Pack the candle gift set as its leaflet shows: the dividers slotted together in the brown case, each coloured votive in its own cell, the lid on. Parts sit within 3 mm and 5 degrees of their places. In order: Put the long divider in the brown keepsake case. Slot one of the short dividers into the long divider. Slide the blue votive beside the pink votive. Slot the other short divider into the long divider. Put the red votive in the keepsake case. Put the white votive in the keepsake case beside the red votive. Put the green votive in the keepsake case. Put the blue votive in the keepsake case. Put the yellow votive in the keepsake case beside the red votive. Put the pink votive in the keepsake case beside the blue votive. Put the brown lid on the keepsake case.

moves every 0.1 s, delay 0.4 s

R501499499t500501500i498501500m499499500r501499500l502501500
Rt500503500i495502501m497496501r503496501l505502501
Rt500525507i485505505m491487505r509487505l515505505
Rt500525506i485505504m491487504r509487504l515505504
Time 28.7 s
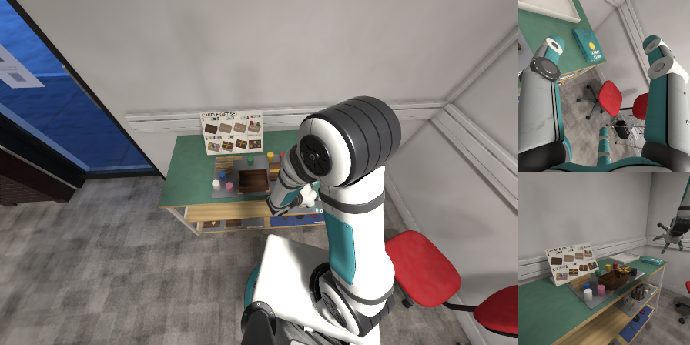C556 R567667342579543543546504412158t500410647i585472647m553573647r447573647l415472647e529542294

Rt500525506i485505504m491487504r509487504l515505504
Rt500529501i484505503m490487503r510487503l516505503
Rt500532497i484505502m490487502r510487502l516505502
Rt500532494i484505501m490487501r510487501l516505501
Rt500530489i484505500m490487500r510487500l516505500
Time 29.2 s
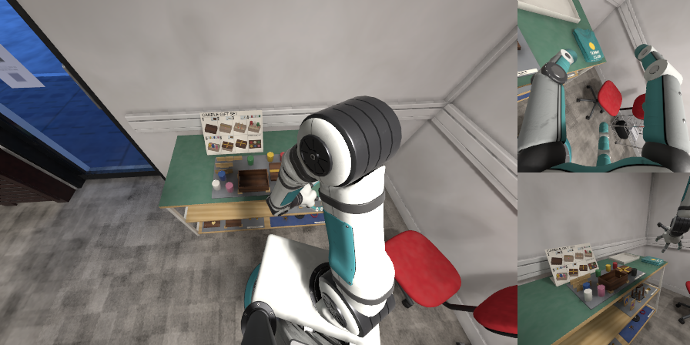C556 R567667342579543543546504412130t500432653i572477651m545561651r455561651l428477651e529542294

Rt500529486i485505499m491487499r509487499l515505499
Rt500527483i485505498m491487498r509487498l515505498
Rt500521487i485505498m491487498r509487498l515505498
Rt500517489i486505498m491487497r509487497l514505498
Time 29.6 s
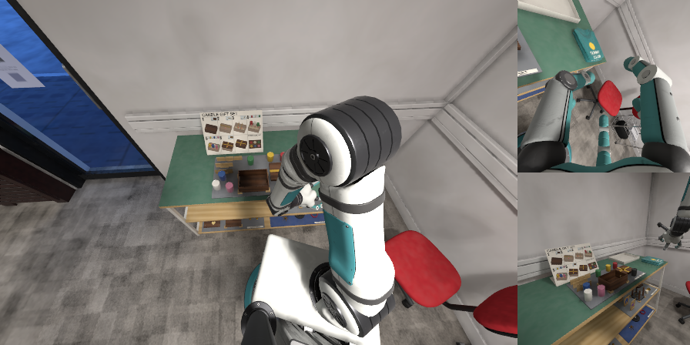C556 R567667342579543543546504412087t500465651i556482653m535549653r465549653l444482653e529542294

Rt500514490i488504497m491488496r509488496l512504497
Rt500514488i488504497m493490496r507490496l512504497
Rt500514482i488504497l512504497
R502499498t500514481i490503498l510503498
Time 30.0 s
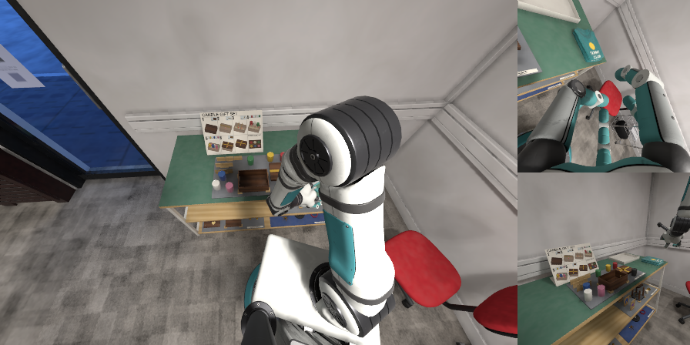C556 R567667342579543543547504412036t500500632i537488651m523532651r477532651l463488651e529542294

Rt500512483i493502498l507502498
Rt500507488
Rt500503492
hold
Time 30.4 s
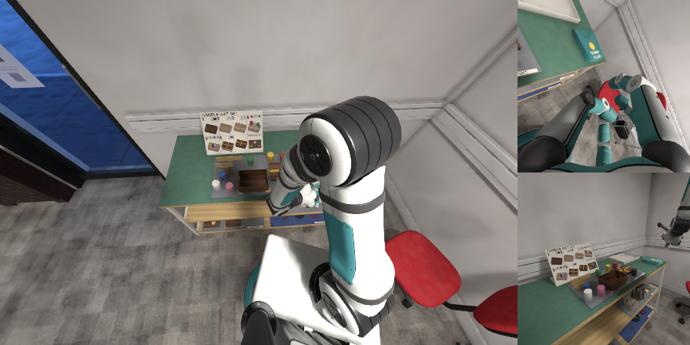C556 R567667342579543543547504412030t500518616i523493648m515521647r485521647l477493648e529542294

B501501501
B504508509
B510520523
Rt500500501 B517532537
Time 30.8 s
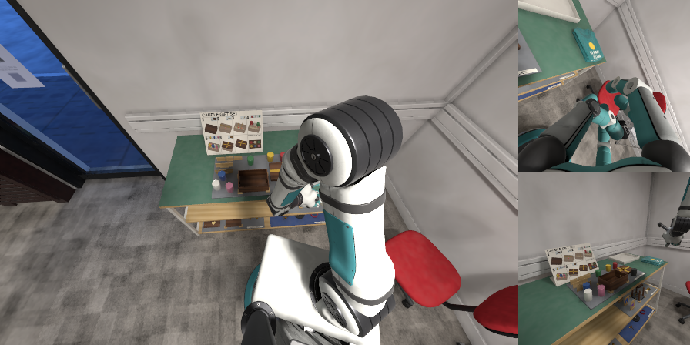C556 R567667342579543543547504412036t500527600i518494647m515520647r485520647l482494647e529541293

B522542549
B525549557
B526553560
B525552560
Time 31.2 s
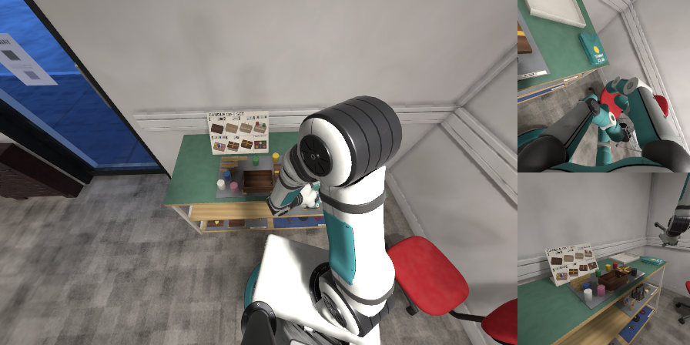C556 R566667343579543544547504412036t500527599i518494646m515520647r485520647l482494646e530542294

B523547555
B520539546
B515529534
B508516520
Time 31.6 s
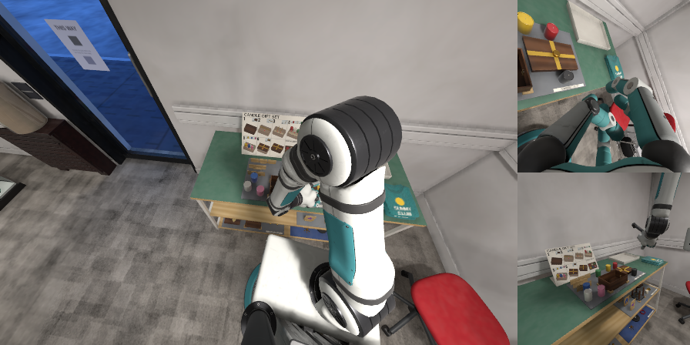C556 R567667342579543543547504412036t500528600i518494646m515520647r485520647l482494646e533542291

hold
hold
hold
hold
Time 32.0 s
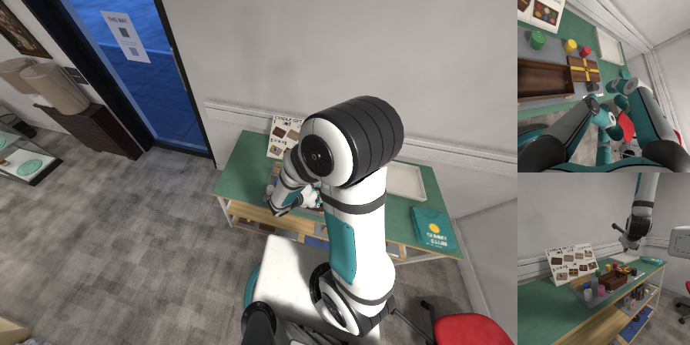C556 R568667341579543543546503411036t500527600i518494646m515520647r485520647l482494646e532541292

hold
hold
hold
hold
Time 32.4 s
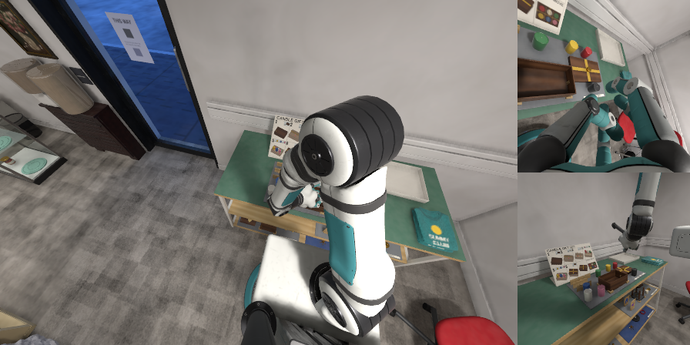C556 R567667342579543543546504412036t500528600i518494646m515520647r485520647l482494646e529541294

hold
hold
hold
R501499500501501500500
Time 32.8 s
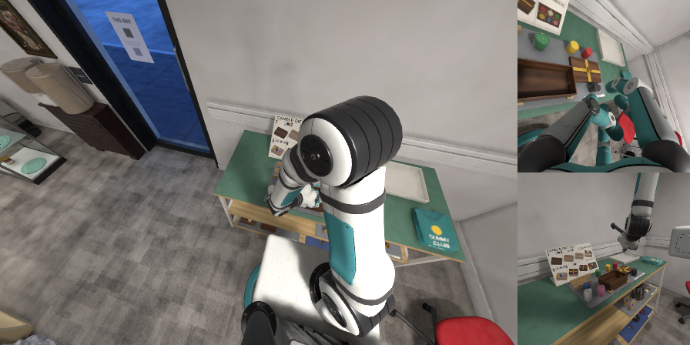C556 R567667342579543543546504412036t500527600i518494646m515520647r485520647l482494646e529542293

R501499502502503501500
R500499505503504502500
R500499508504506502500
R500499510505509503500
R500499513506510504500
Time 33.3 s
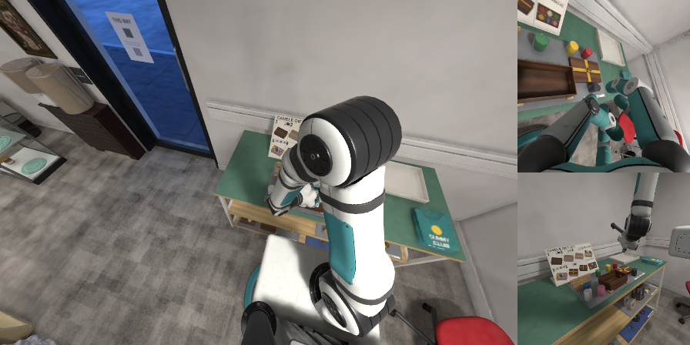C556 R567667342580542543545505411036t500528600i518494646m515520647r485520647l482494646e529542294

R500498515507512504500
R500498516508514505500
R500498518510515506500
R499498519511517506500
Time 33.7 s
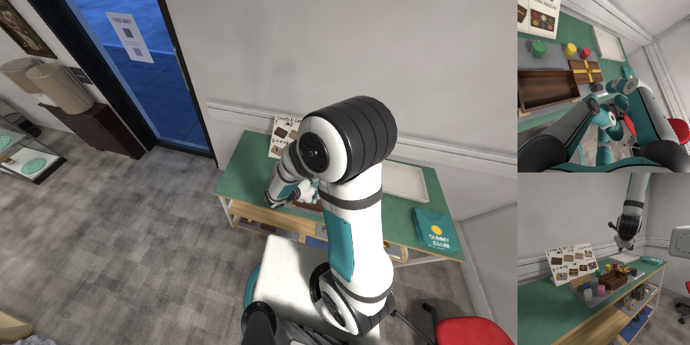C556 R567667346582543537535512407036t500527600i518494646m515520647r485520647l482494646e529543295

R498498521510518507500
R498499522511519508500
R498499524512520508500
R497499525512521509500
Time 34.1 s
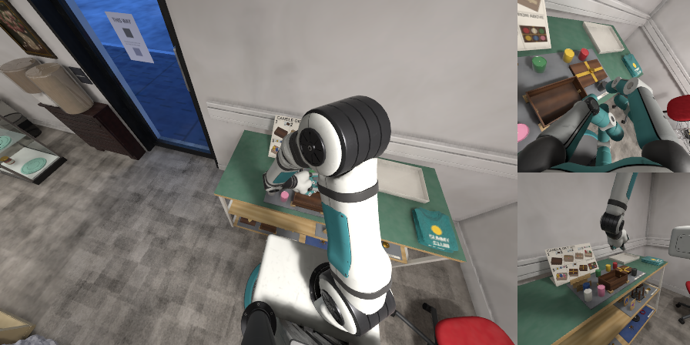C556 R566667354586546524513527405036t500528600i518494646m515520647r485520647l482494646e530545299

R496498526512521510500
R496497527512521510500
R495497529512522511500
R494497530512522512500
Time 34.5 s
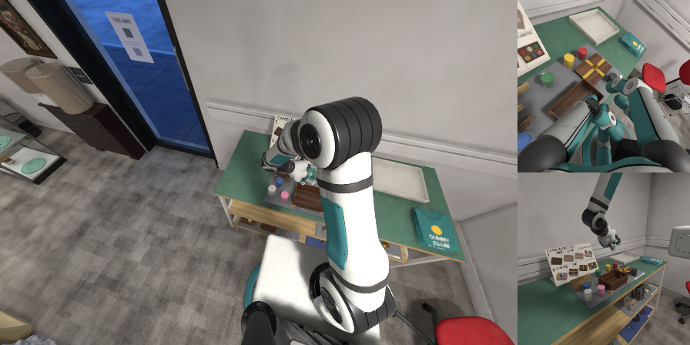C556 R565667364584553507480542412036t500527600i518494646m515520647r485520647l482494646e532549305

R494496531512522512500
R495494532512521512500
R494492533512520513500
R494491533511520513500
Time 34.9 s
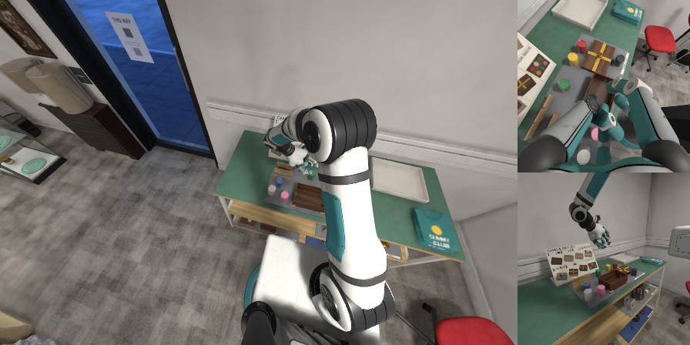C556 R562666377574567490446551433036t500528600i518494646m515520647r485520647l482494646e535553311

R495489533511519513500
R495488533511517513500
R496485532510516513500
R497484531510515513500
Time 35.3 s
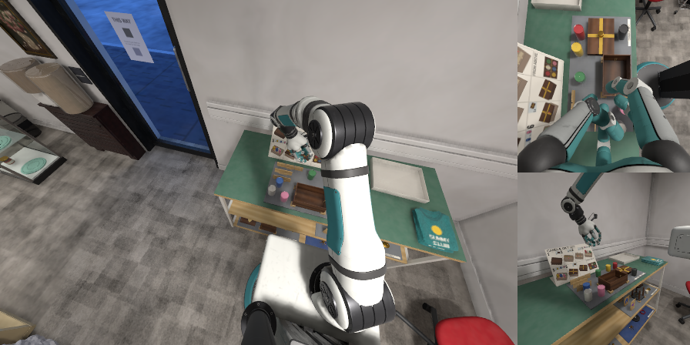C556 R558664391555581482419547464036t500527600i518494646m515520647r485520647l482494646e540558316

R498484529509514512500
R499484527508512512500
R499483525508511511500
R499483521508510510500
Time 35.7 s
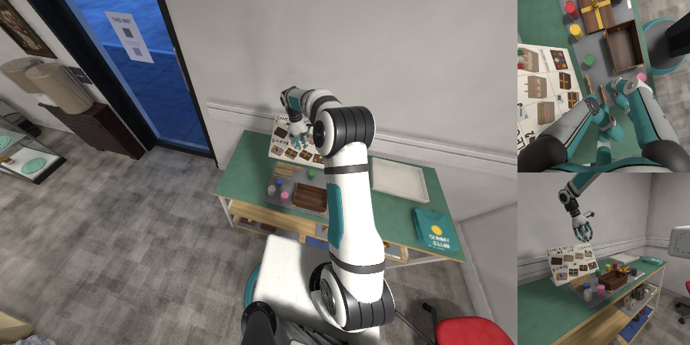C556 R555660404536592483407535490036t500528600i518494646m515520647r485520647l482494646e544563321

R500484518507508509500
R501485516505506508500
R501487513504505506500
R501489510504505505500
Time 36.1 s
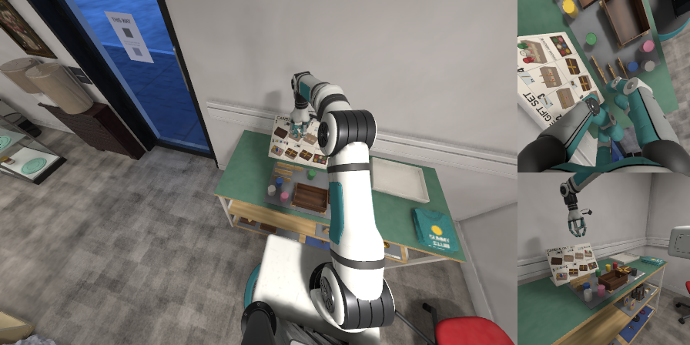C556 R553653419515598491402516515036t500527600i518494646m515520647r485520647l482494646e549568324

R501491507503504504500
R501493504502502503500
hold
R501498499501500501500
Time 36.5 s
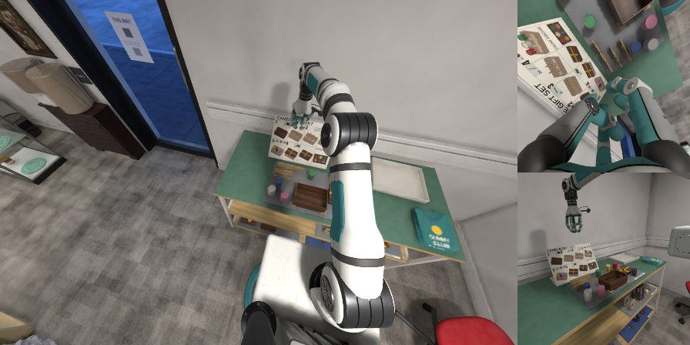C556 R553647426504600497403504525036t500528600i518494646m515520647r485520647l482494646e552570326

hold
hold
hold
hold
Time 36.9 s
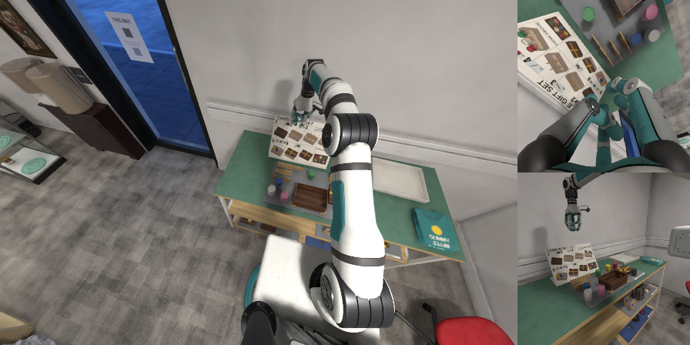C556 R553645428500600499404500528036t500527600i518494646m515520647r485520647l482494646e553571327

R501502498e499506501
R501506498e499510501
R501510498e499514502
R500513499e499517502
R500517499e499520502
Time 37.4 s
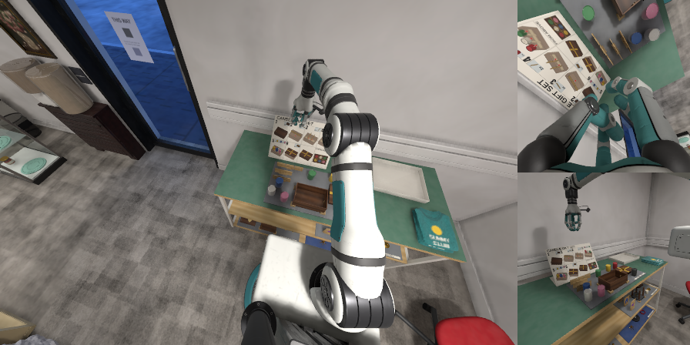C556 R553645428500600500404500528036t500528600i518494646m515520647r485520647l482494646e553571327

R501520498e500521501
R501523498e500523501
R501521498e500523501
R501520498e500523501
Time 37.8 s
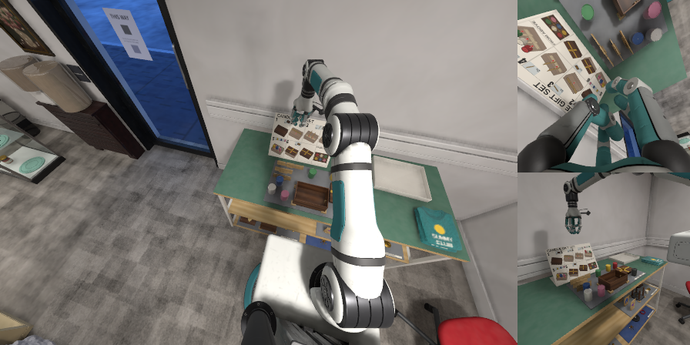C556 R553645429500600500404500528036t500528600i518494646m515520647r485520647l482494646e553570327

R501519498e500523501
R501520498e500524502
R501520498e499524502
R501520498e499524502
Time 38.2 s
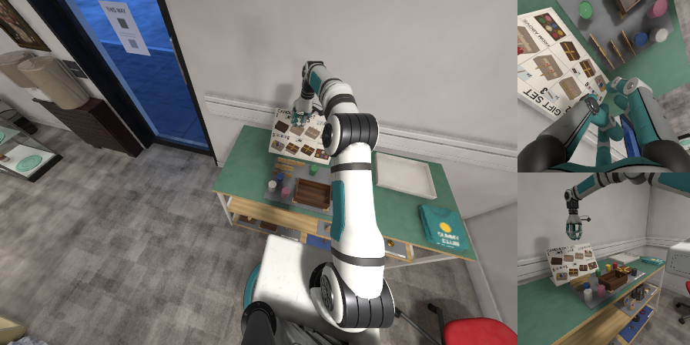C556 R553647428500600500404500528036t500528600i518494646m515520647r485520647l482494646e553570327

R501520499e499524501
R500519499e499523501
R500518498e499522501
R501519498e500522501
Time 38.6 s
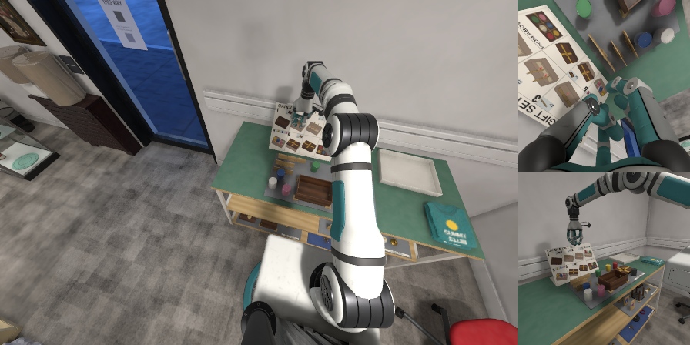C556 R553647428500600500404500528036t500528600i518494646m515520647r485520647l482494646e553570327

R501519498e500522501
R501518498e500523501
R501519499e499524501
R501519499e500523502
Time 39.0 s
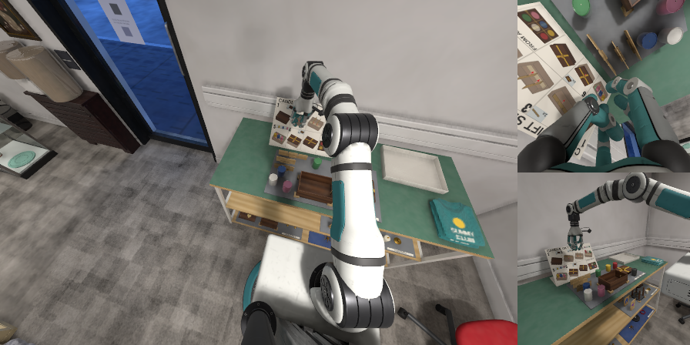C556 R553647428500600500404500528036t500528600i518494646m515520647r485520647l482494646e553570327

R501518498e499521501
R500519498e499522501
R500520499e499523501
R501519499e500522502
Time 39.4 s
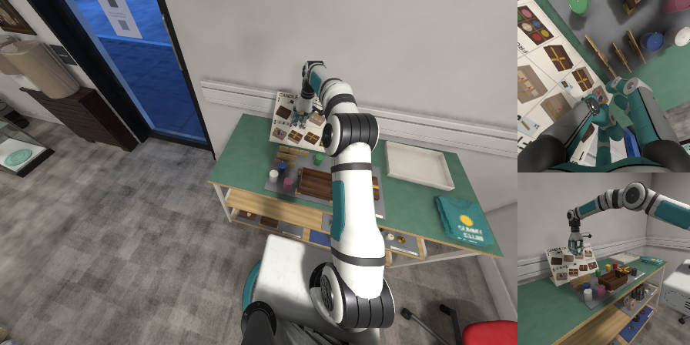C556 R553647429500600500404500528036t500528600i518494646m515520647r485520647l482494646e553570327

R501516498e500521501
R501518498e500522501
R500519499e499523501
R501520499e500523502
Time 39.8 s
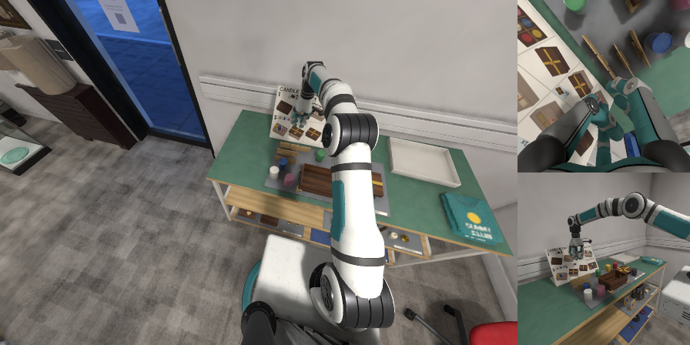C556 R553647429500600500404500528036t500528600i518494646m515520647r485520647l482494646e553570327

R501519498e500522501
R501519498e500522501
R500518499e499522501
R500518499e499522501
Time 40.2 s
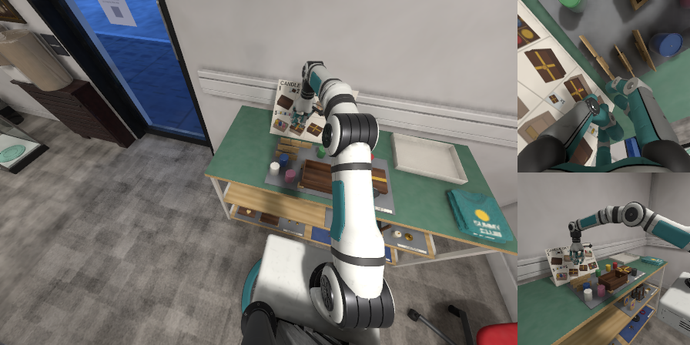C556 R553647429500600500404500528036t500528600i518494646m515520647r485520647l482494646e553570327

R501516499e500522501
R501513498e500521501
R501510498e500517500
R501506499e500511501
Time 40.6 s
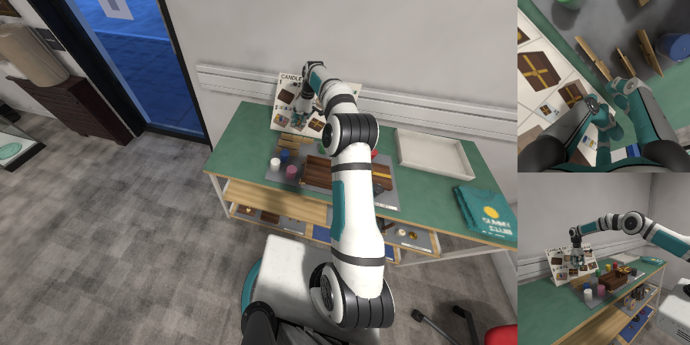C556 R553647429500600500404500528036t500528600i518494646m515520647r485520647l482494646e553570327

Re500506502
hold
hold
R500508498
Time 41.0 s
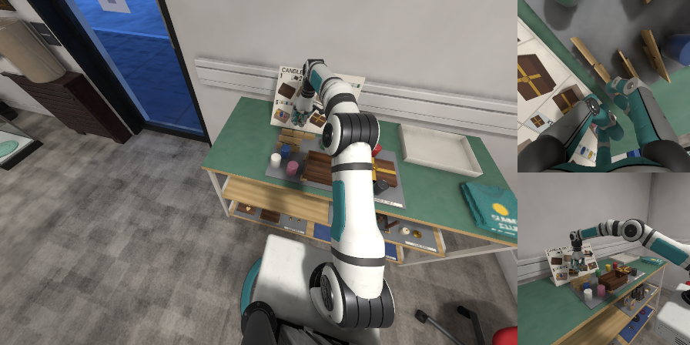C556 R553645428500600500404500528036t500528600i518494646m515520647r485520647l482494646e553570327

R500517498
R501523498
R501524497
R501520498
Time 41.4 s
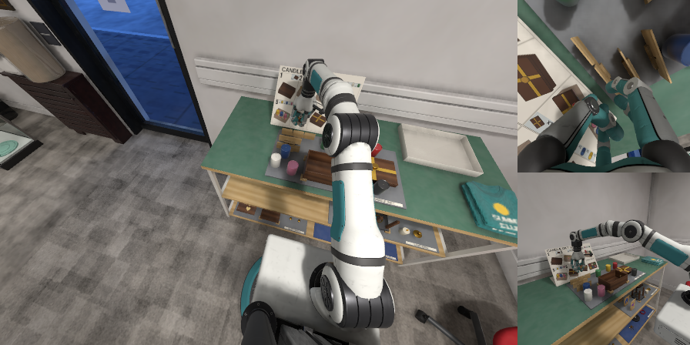C556 R553645429500600500404500528036t500528600i518494646m515520647r485520647l482494646e553571327

R501515498
R501511498
R501508499
R500505499
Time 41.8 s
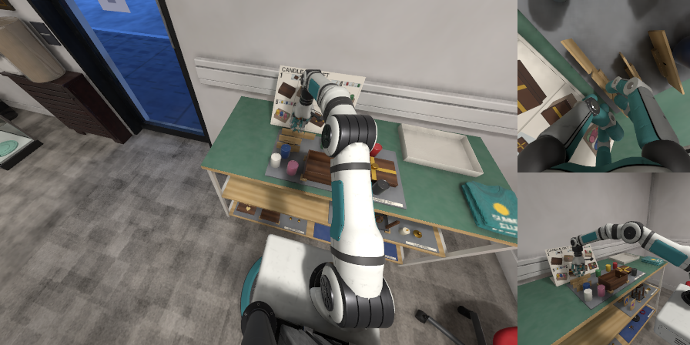C556 R553655428500600500404500528036t500528600i518494646m515520647r485520647l482494646e553573328

hold
hold
hold
hold
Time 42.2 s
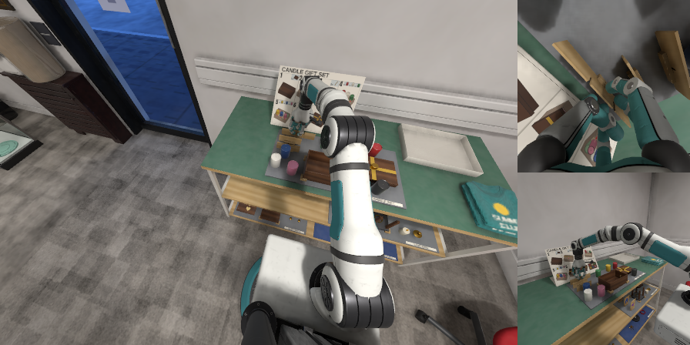C556 R553660428500600500404500528036t500528600i518494646m515520647r485520647l482494646e553574328

hold
Ri494502500m504506499r496506499l506502500
hold
Ri494502500m504506500r496506500l506502500
Ri494502499m504506500r495506500l506502499
Ri493502499m503505501r497505501l507502499
hold
